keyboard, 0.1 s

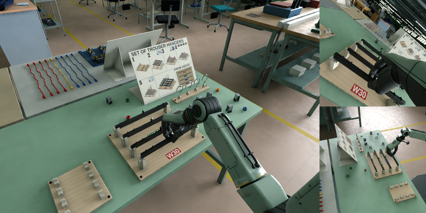R 62 612 545, 0 100 0, -61 0 80, 4, tips 19 45 148, 30 68 149, 8 68 149, -14 52 67. Base. Camera 709, 1 63 77, 100 -2 0

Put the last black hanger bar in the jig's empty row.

> f5 x4
